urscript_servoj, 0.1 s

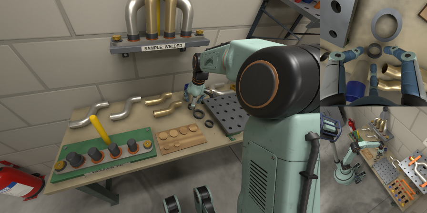R joints 12 15 87 1 60 -102, 536 -116 801, 7 -6 -100, 0 100 -6, 53, tips 0 -34 147, 30 18 147, -30 17 147. Torso joints 9. Base. Head -14 45. Camera 103 190 1259, 69 -18 -70, -25 -97 0
servoj([0.2132, 0.2573, 1.5149, 0.0104, 1.0509, -1.7812])
rq_move(160)
set_thumb([0.000, -0.034, 0.147])
set_index([0.030, 0.018, 0.147])
set_middle([-0.030, 0.017, 0.147])
set_torso([0.009])
set_base([0.000, 0.000, 0.0000])
set_head([-0.2505, 0.7792])

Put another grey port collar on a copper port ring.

servoj([0.2111, 0.2659, 1.5282, 0.0097, 1.0288, -1.7789])
rq_move(159)
set_middle([-0.029, 0.017, 0.147])
